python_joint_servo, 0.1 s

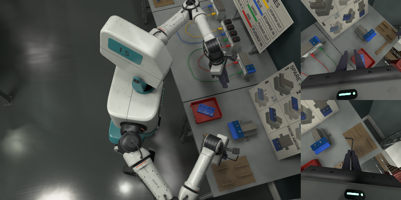R joints 74 47 -71 120 -117 91 86, 482 -171 124, 38 5 -92, -26 -95 -16, 4. L joints 87 60 -70 130 -100 84 60, 448 181 214, 44 -20 -88, -19 -97 13, 24. Torso joints 391. Base. Camera 205 -489 1432, -9 39 -92, 99 17 -3
right.servo_j([1.283, 0.822, -1.246, 2.101, -2.037, 1.581, 1.498])
right.gripper.move(0.004)
left.servo_j([1.520, 1.042, -1.221, 2.262, -1.748, 1.470, 1.053])
left.gripper.move(0.024)
torso.move(0.391)
base.move(0.000, 0.000, 0.000)

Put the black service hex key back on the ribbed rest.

right.servo_j([1.236, 0.832, -1.231, 2.079, -2.086, 1.620, 1.758])
right.gripper.move(0.000)
left.servo_j([1.544, 1.026, -1.240, 2.263, -1.781, 1.554, 1.088])
